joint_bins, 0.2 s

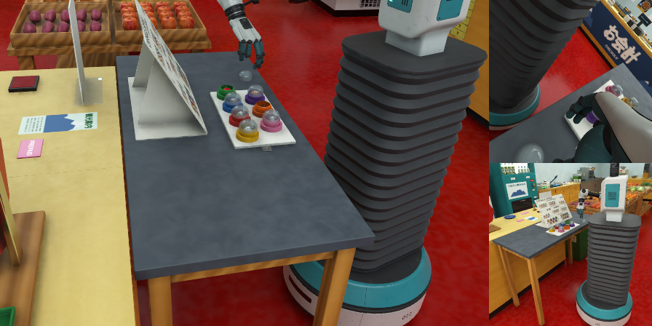R joints 4 63 113 101 -92 -74, 339 -343 900, 1 0 -100, -16 99 0, 62, tips 15 8 124, 24 85 125, 6 85 125, -10 40 66, -21 39 59. Torso joints 341. Base. Camera 1139 908 1463, -45 -70 -55, -86 51 5

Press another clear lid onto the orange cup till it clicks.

125 132 116 131 119 100 165 128 128 128 128 128 128 128 128 128 128 128 128 128 128 128 128 128 128 128
